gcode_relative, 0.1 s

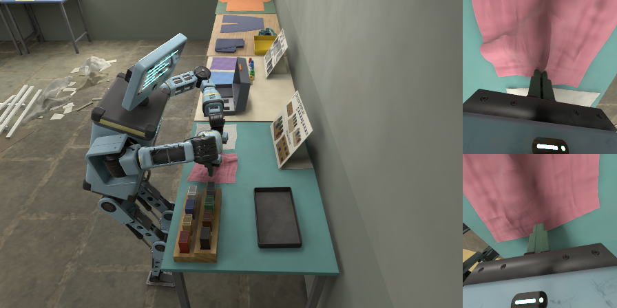R 360 35 846, 0 -3 -100, 98 -21 0, 0. L 385 225 846, 1 1 -100, -98 19 -1, 2. Base. Camera 537 -1146 1975, -4 76 -64, 100 4 -2

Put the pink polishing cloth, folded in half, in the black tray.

T1 G91 G1 X0.3 Y-0.3 Z-2.9 A0.0 B0.0 C0.0 S13.0
T2 G91 G1 X0.0 Y0.0 Z0.0 A0.0 B0.0 C0.0 S0.0
